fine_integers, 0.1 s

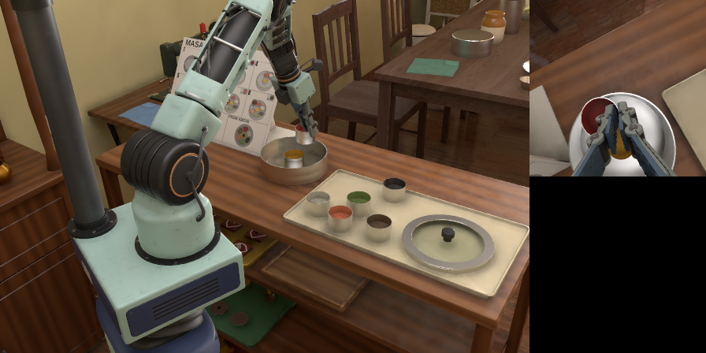R 578 344 960, 36 1 -93, 11 -99 3, 5. Base. Camera -225 -736 1617, 44 74 -51, 84 -54 -6
57762,34358,96025,30762,1751,5731,489,0,0,0

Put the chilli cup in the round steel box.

57762,34359,94525,30760,1748,5735,0,-12,-28,0
